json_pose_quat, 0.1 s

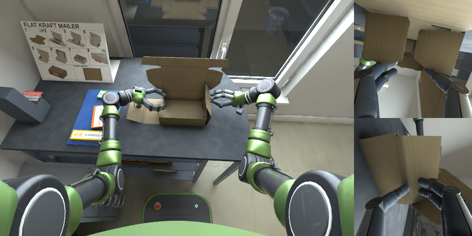R 574 -172 921, 10 99 -11, 0 11 99, 16, tips 0 -15 142, 12 18 144, -12 18 144. L 579 70 906, -11 -98 -17, 99 -9 -11, 57, tips 0 33 144, 12 -42 146, -12 -40 146. Base. Head 0 60. Camera 96 -1 1570, 50 0 -87, 0 -100 0
{"right": {"position": [0.574, -0.172, 0.921], "rotation": [0.038, 0.033, 0.744, 0.666], "gripper": 0.016, "thumb": [0.000, -0.015, 0.142], "index": [0.012, 0.018, 0.144], "middle": [-0.012, 0.018, 0.144]}, "left": {"position": [0.579, 0.070, 0.906], "rotation": [0.401, 0.540, 0.540, -0.505], "gripper": 0.057, "thumb": [0.000, 0.033, 0.144], "index": [0.012, -0.042, 0.146], "middle": [-0.012, -0.040, 0.146]}, "base": [0.000, 0.000, 0.000], "head": [0.001, 1.047]}

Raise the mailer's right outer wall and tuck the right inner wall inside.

{"right": {"position": [0.571, -0.159, 0.906], "rotation": [0.017, 0.017, 0.744, 0.668], "gripper": 0.041, "thumb": [0.000, -0.035, 0.148], "index": [0.012, 0.023, 0.147], "middle": [-0.012, 0.023, 0.147]}, "left": {"position": [0.581, 0.070, 0.896], "rotation": [0.395, 0.536, 0.546, -0.509], "gripper": 0.065, "thumb": [0.000, 0.041, 0.145], "index": [0.012, -0.041, 0.146], "middle": [-0.012, -0.041, 0.146]}, "head": [-0.002, 1.047]}
